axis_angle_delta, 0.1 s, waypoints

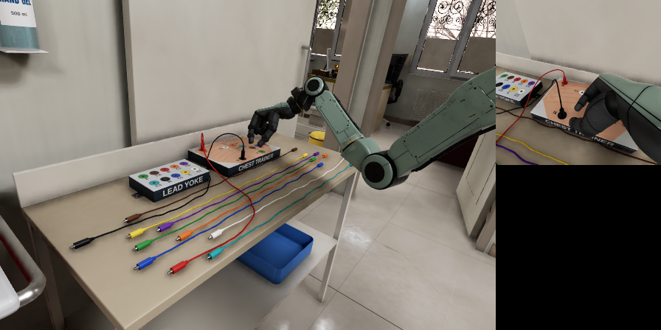R 684 181 96, -15 48 -86, 95 31 1, 7, tips 20 37 148, 21 74 150, 9 52 78, -13 50 71. Base. Camera -114 749 424, 76 -52 -40, -53 -85 9

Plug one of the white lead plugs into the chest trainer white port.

position: -1.5 -5.4 2.2; rotation: -0.93 -0.36 0.05 9.2; gripper: 0.8; thumb: 0.0 0.0 0.0; index: -0.1 0.1 0.1; middle: 0.0 0.0 0.5; ring: 0.0 -0.1 0.7
base: 0.0 0.0 0.0
